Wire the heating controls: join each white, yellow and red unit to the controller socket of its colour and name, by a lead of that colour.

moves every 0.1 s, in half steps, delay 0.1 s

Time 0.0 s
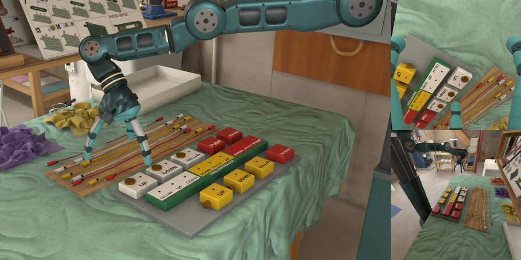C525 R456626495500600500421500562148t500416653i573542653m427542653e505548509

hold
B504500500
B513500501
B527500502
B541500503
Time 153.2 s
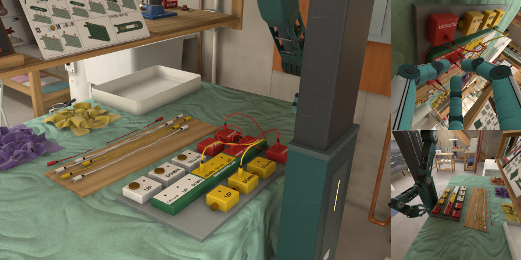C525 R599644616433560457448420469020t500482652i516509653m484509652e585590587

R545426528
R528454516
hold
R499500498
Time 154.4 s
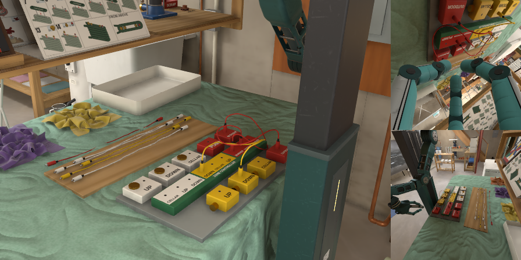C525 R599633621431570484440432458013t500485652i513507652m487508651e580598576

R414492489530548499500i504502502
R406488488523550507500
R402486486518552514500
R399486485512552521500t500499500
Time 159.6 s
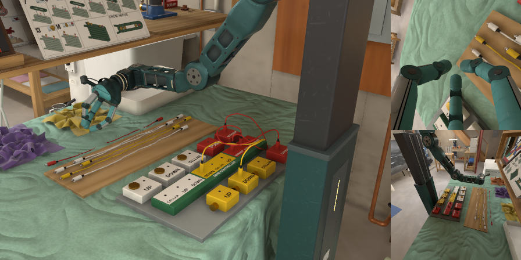C525 R419646571454570446546571553016t500484653i514508653m486508653e506605575

R500540500e498542501
R500538500e500542500
R500538500e500542500
R500540500e500542500
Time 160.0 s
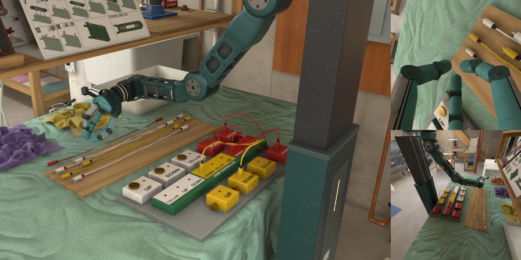C525 R419655571453570446546571553016t500484653i514508653m486508653e506613575

R500542500e500542500
R500542500e498542501
R500542500e498542501
R500542500e500542500
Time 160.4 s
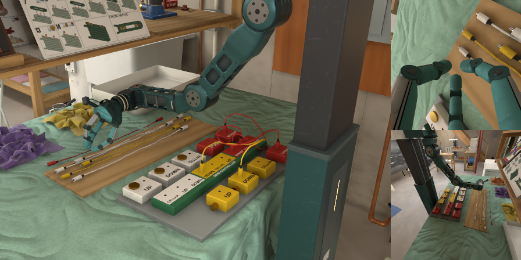C525 R419665571453570446546571553016t500484653i514508653m486508653e506622575

R500540500e500542500
R500534500e502544499
R500524500e502540499
hold
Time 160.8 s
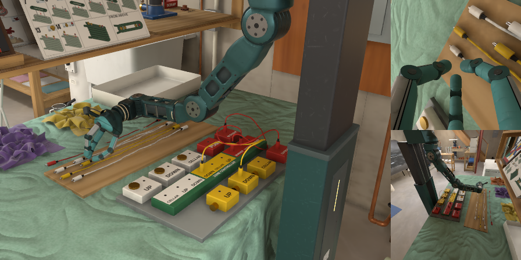C525 R419672571453570446546571553016t500484653i514508653m486508653e507631574

hold
hold
hold
hold
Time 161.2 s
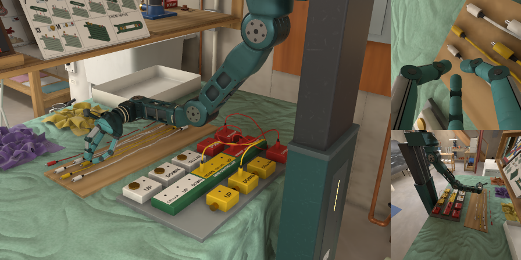C525 R419672571453570446546571553016t500484653i514508653m486508653e507631574

R487518487502498499500
R475536471500496497500
R471542467500496497500
R475538471500496500500
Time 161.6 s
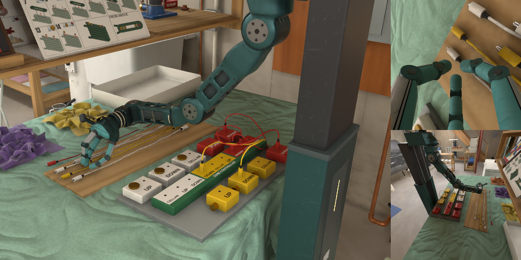C525 R415678566456571445545570555016t500484653i514508653m486508653e501628575

R481532479
R488524484500500500500
R494514492
hold
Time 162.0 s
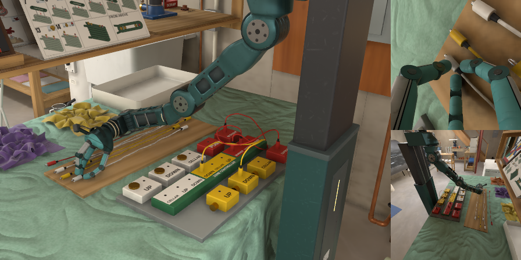C525 R412682563456571445545571555015t500484653i514508652m487508652e496623576

hold
hold
Rt500493500i482489489m518489489
Ri482489488m518489488
hold
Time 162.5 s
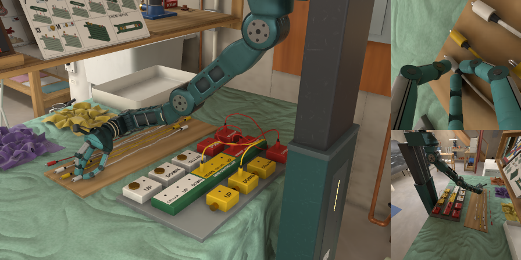C525 R412683563456571445545571555010t500480653i509505650m491505650e495623576

Ri487493491m513493491
hold
hold
hold
hold
